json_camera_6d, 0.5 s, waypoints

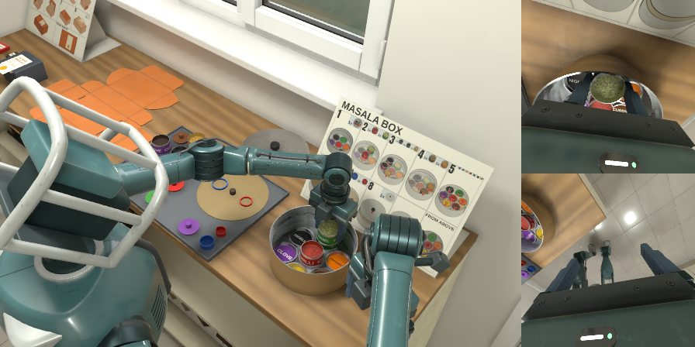R 185 239 831, 0 73 69, 43 62 -65, 110. L 174 142 1273, 0 73 69, 74 46 -49, 55. Base. Camera 1035, 0 -73 -69
{"right": {"position": [0.185, 0.239, 0.831], "rotation": [0.901, -0.298, 0.314, 0.433, 0.619, -0.655], "gripper": 0.110}, "left": {"position": [0.174, 0.142, 1.273], "rotation": [0.671, -0.509, 0.539, 0.742, 0.458, -0.489], "gripper": 0.055}, "base": [0.000, 0.000, 0.000]}

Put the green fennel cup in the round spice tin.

{"right": {"position": [0.184, 0.239, 0.830], "rotation": [0.901, -0.298, 0.314, 0.433, 0.619, -0.655], "gripper": 0.110}, "left": {"position": [0.173, 0.159, 1.289], "rotation": [0.671, -0.511, 0.538, 0.742, 0.458, -0.490], "gripper": 0.049}, "base": [0.000, 0.000, 0.000]}
